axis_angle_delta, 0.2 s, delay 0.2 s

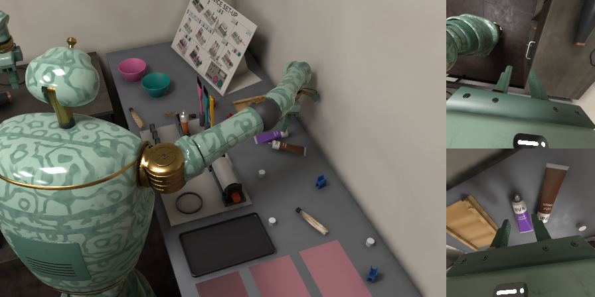R 576 -501 60, -6 14 -99, -93 -36 0, 44. L 382 333 263, 0 0 -100, 87 48 0, 36. Base. Camera -681 -527 1160, 70 13 -70, 19 -98 0

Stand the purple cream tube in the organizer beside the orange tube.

right position: -0.2 0.0 -4.3; rotation: 0.05 0.08 -1.00 0.8
left position: 0.0 0.0 0.0
base: 0.0 0.0 0.0
